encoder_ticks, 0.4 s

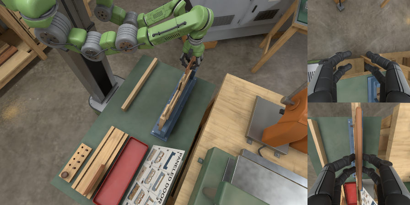R joints -25 59 38 22 115 152 141, 639 55 323, 8 1 -100, 100 0 8, 9, tips 19 -13 145, 18 12 145, -18 12 145, -18 -13 146. L joints 21 -22 76 68 125 129 -72, 496 392 169, 26 25 -93, 97 -7 25, 34, tips 18 25 147, 18 -25 146, -18 -25 146, -18 25 146. Torso joints 669. Base. Camera 712 -497 972, -19 38 -91, 88 47 1
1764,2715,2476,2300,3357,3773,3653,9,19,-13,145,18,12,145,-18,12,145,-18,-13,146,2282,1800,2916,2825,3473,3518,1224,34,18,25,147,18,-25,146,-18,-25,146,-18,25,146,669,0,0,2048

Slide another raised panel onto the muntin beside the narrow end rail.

1764,2649,2440,2386,3391,3734,3688,0,18,19,124,18,-32,113,-18,-32,113,-18,32,113,2282,1799,2916,2826,3473,3518,1224,34,18,25,147,18,-25,146,-18,-26,146,-18,24,146,669,0,0,2048
